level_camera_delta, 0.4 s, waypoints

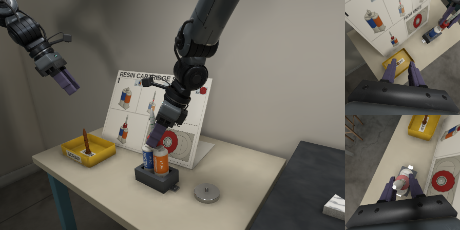R -63 293 588, -50 87 5, 9 0 100, 35. L -334 182 751, 50 86 6, 12 0 -99, 34. Base. Camera 1234, -1 36 93, 100 4 0

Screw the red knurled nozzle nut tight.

R500501502500597500465 L500500500500500500500 B500500500
